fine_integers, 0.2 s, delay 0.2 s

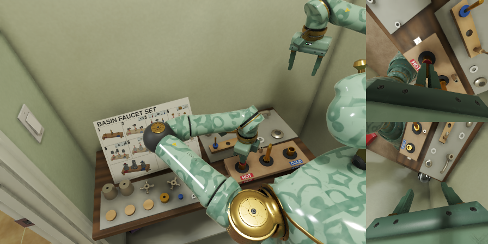R 504 -157 1207, 1 -1 -100, 76 65 0, 70. L 359 112 963, 0 0 -100, 72 -70 0, 7. Base. Camera -97 381 1675, 71 -9 -70, -23 -97 -10
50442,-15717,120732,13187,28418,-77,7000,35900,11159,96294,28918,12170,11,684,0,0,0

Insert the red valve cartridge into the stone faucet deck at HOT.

50586,-15692,120665,13192,28428,-95,7000,35913,11229,96048,29006,12203,-8,1783,-2,-1,0
